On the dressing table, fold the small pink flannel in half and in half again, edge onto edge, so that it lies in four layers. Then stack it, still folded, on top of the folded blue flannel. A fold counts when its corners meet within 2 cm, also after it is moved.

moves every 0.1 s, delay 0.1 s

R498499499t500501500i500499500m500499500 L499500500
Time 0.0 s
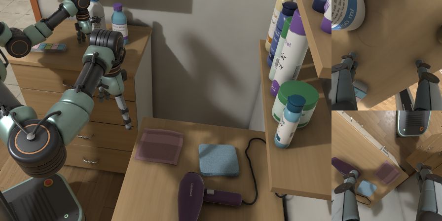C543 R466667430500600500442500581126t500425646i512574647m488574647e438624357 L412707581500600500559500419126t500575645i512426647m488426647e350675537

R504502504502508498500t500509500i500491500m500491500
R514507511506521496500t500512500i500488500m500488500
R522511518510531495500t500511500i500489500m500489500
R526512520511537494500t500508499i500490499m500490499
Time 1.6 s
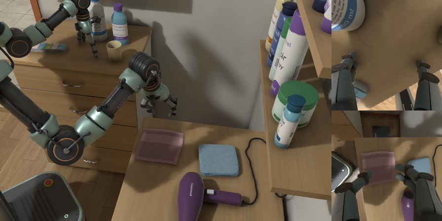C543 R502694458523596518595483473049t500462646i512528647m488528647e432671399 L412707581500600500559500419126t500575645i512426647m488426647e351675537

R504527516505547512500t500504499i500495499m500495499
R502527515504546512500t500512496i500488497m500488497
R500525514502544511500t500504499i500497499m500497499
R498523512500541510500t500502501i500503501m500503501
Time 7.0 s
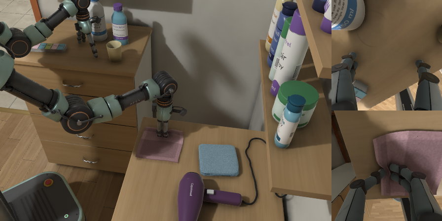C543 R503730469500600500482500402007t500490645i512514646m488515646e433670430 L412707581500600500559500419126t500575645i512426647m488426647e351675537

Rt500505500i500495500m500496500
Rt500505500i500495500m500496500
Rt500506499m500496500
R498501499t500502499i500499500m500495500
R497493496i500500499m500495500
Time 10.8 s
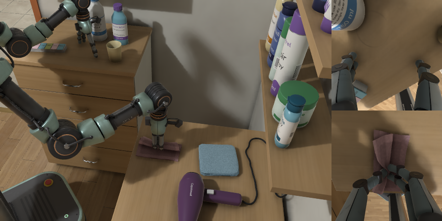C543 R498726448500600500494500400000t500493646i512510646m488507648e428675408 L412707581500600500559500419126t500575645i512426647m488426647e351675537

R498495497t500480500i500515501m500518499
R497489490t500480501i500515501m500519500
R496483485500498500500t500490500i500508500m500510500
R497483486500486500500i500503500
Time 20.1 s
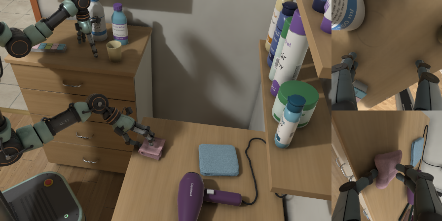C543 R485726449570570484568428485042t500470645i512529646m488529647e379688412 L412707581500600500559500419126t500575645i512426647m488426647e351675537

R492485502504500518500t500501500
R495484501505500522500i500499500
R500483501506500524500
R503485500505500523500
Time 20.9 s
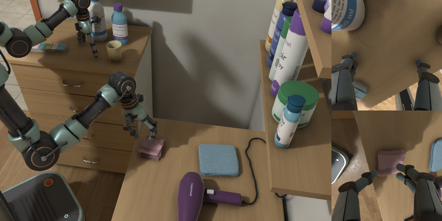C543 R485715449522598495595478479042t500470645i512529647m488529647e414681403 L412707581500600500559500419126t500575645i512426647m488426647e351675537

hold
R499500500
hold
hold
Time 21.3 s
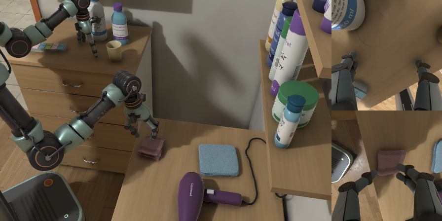C543 R485715449520598496596480479042t500470645i512529647m488529647e414681403 L412707581500600500559500419126t500575645i512426647m488426647e351675537

hold
R497508499500501500500
R496518498500502500500
R497524499500503500500
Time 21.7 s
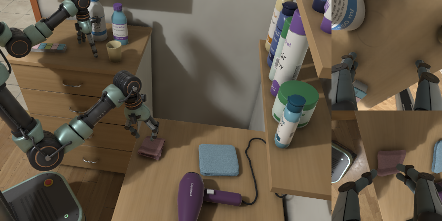C543 R484717449520598495595480478042t500470645i512529647m488529647e413682403 L412707581500600500559500419126t500575645i512426647m488426647e351675537

R498525500
R498523500
R498519500
R499510500
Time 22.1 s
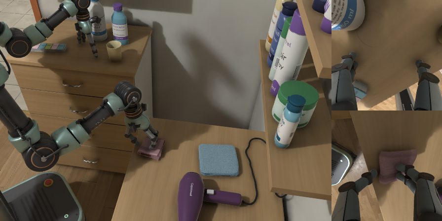C543 R484727448519598495595480476042t500470645i512529647m488529647e410683404 L412707581500600500559500419126t500575645i512426647m488426647e351675537

hold
hold
hold
Rt500504500i500495500m500495500
hold
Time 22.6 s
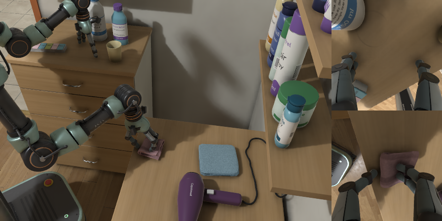C543 R484729449520598495595480476041t500471645i512529647m488529647e409683404 L412707581500600500559500419126t500575645i512426647m488426647e351675537

Rt500504500i500495500m500495500
R498501500500501500500t500504500i500495500m500495500
Rt500504501i500494500m500494500
Rt500504501
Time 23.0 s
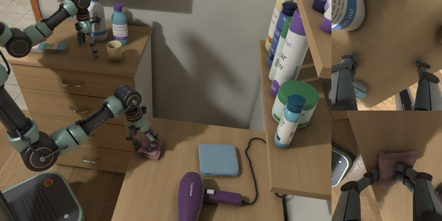C543 R484729449520598495594479475033t500475645i512525647m488525647e409683404 L412707581500600500559500419126t500575645i512426647m488426647e351675537

Rt500505500i500494499m500494499
Rt500506500i500494500m500494500
Rt500506500i500494500m500494500
Rt500506500m500494500
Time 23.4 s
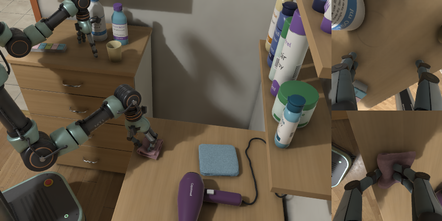C543 R484729449521598495594479475023t500481646i512521647m488521647e409683404 L412707581500600500559500419126t500575645i512426647m488426647e351675537

Rt500506500i500494500m500493500
Rt500506499i500493499m500493499
Rt500506499i500493499m500493499
Rt500506499i500493499m500497499
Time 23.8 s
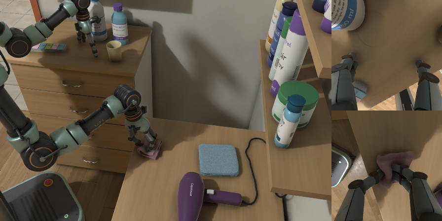C543 R484729449521598495594479475013t500488646i512517648m488517648e409683404 L412707581500600500559500419126t500575645i512426647m488426647e351675537

Rt500506500i500498499
Rt500503500i500498499
Rt500506498i500493498m500493498
R498502499t500510495i500489497m500488497
Rt500514493i500486495m500485495
hold
R499494499t500512494
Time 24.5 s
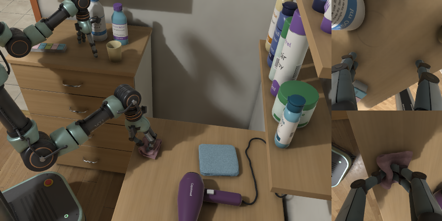C543 R484729449521598495594479475008t500491645i512516647m488516647e409683404 L412707581500600500559500419126t500575645i512426647m488426647e351675537

R501480499m500488496
R509468498499499499500
R518463497499498497500
R527466494499498495500
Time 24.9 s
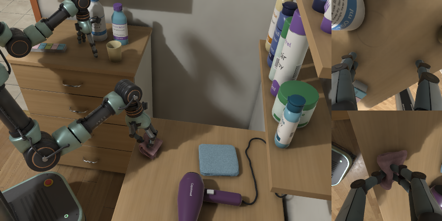C543 R487720448521598495594478476007t500491645i512515646m488515647e415681403 L412707581500600500559500419126t500575645i512426647m488426647e351675537

R534474493499497494500
R538481492499496492500
R541486492499496491500
R541490492499496490500
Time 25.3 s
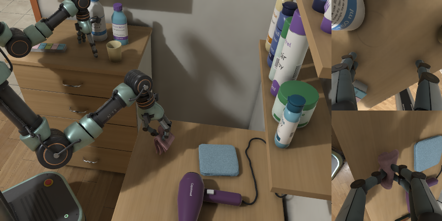C543 R501710445530595495593470480007t500491645i512515646m488515647e423677402 L412707581500600500559500419126t500575645i512426647m488426647e351675537

R541493492498496490500
R542495491498496490500
R543496491499495489500
R542498491499495489500
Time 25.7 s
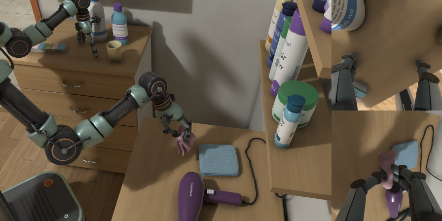C543 R520707442542590495589457486006t500491645i512515646m488515647e430673402 L412707581500600500559500419126t500575645i512426647m488426647e351675537

R542500491498496489500
R542501492498496490500
R542502492499496491500
R543503492499496491500
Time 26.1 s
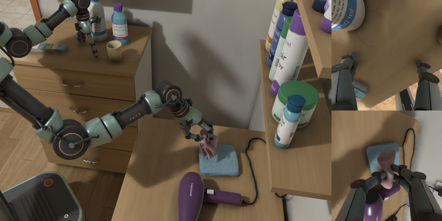C543 R539707438555583496583444493006t500492645i512515646m488515647e436669404 L412707581500600500559500419126t500575645i512426647m488426647e351675537

R542504492499496492500
R538504493499497494500
R534504493499499496500
R523504496500499497500
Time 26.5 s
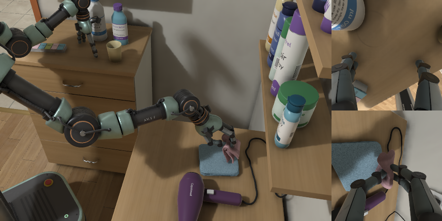C543 R558709434564577498577436498006t500492644i512515646m488515647e444661411 L412707581500600500559500419126t500575645i512426647m488426647e350675537

R509501499
hold
hold
hold
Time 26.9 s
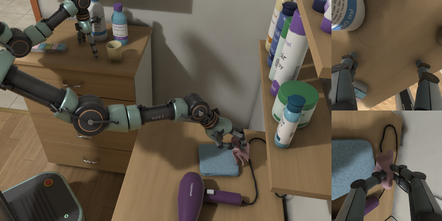C543 R565710433566576499575434498006t500492644i512515646m488515647e449656415 L412707581500600500559500419126t500575645i512426647m488426647e350675537

hold
R498499501
hold
hold
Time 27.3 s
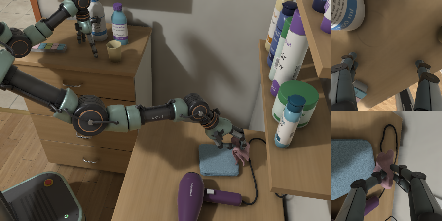C543 R565710433566575499575434498006t500492644i512515646m488515647e449656415 L412708581500600500559500419126t500575645i512426647m488426647e350675537

hold
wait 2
R490502501
R482506502
R477509502
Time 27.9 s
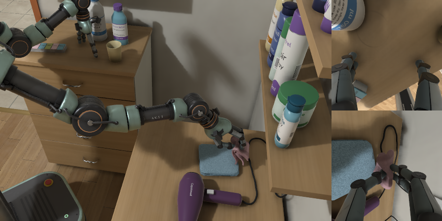C543 R563710434566575499575434498006t500492644i512515646m488515647e448658414 L412708581500600500559500419126t500575645i512426647m488426647e350675537

R476510502
R476513502
R477514502
R478515502
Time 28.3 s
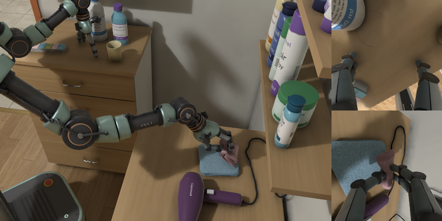C543 R553716434566575498575434498006t500492644i512515646m488515647e438667408 L412707581500600500559500419126t500575645i512426647m488426647e351675537

R481514501
R485512501
R489508500
R493503500
